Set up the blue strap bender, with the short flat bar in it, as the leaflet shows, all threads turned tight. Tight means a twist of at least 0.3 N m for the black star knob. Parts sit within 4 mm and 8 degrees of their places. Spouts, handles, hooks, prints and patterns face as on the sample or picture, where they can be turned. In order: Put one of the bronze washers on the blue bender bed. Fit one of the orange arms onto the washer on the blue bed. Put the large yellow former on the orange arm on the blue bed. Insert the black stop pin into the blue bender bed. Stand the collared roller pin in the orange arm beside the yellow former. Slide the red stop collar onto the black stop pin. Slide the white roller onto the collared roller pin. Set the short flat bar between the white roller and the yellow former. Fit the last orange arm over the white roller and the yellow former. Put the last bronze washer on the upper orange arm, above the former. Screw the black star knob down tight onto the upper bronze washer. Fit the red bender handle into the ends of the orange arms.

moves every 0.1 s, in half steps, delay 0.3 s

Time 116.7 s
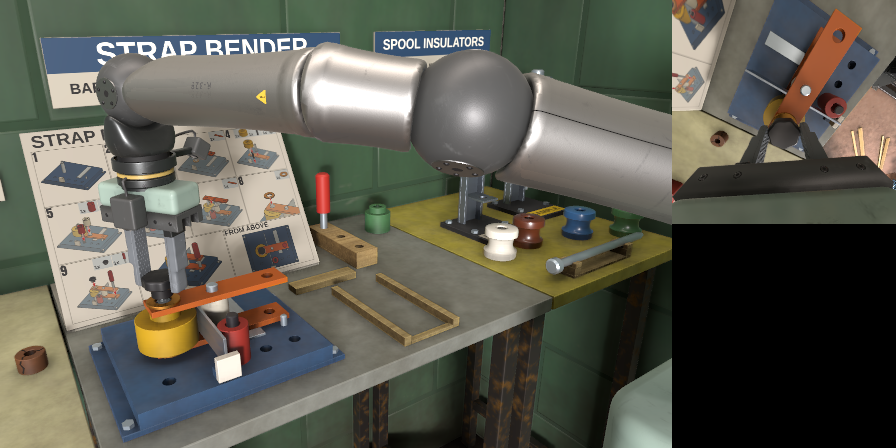C519 R444575399500600500587500451044e526519359

R498504501500610500500
R498504501500604500500
R498504501500566500500
hold
R498504501500504500500
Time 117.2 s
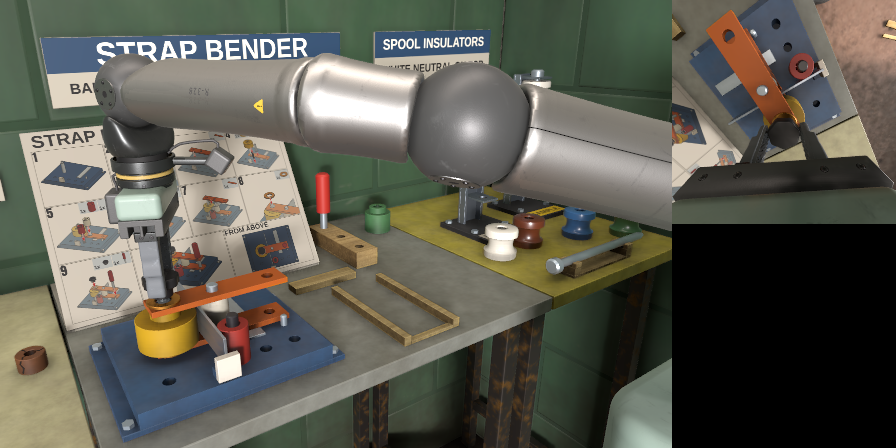C519 R444575399500600500502500400044e525522358

hold
R498506501500500500510
R498506501500500500507
hold
hold
R500498500500492500500
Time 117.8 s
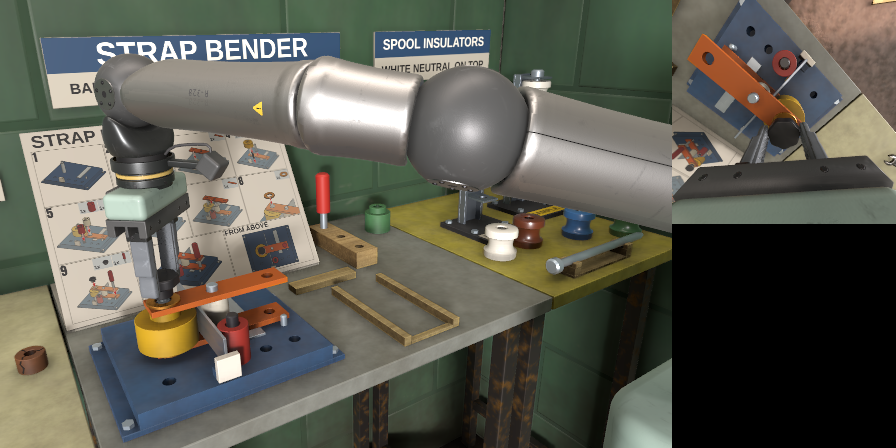C519 R444575399500600500483501401046e525522358

R500500500500454500500
R500500500500414500500
R500500500500394500500
R500500500500390500500
R500500500500390500500
